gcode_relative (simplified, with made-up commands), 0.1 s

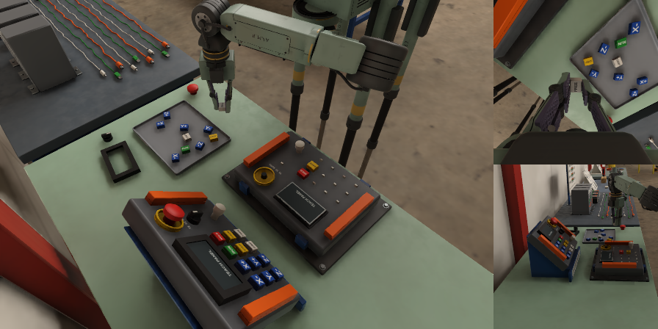R 552 -37 127, 0 0 -100, 73 -68 0, 19. Base. Camera 962 545 716, -41 -49 -77, -74 67 -3

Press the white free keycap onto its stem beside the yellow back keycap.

G91 G1 X-4.4 Y13.6 Z0.1 A-0.1 B-0.1 C10.6 S0.0
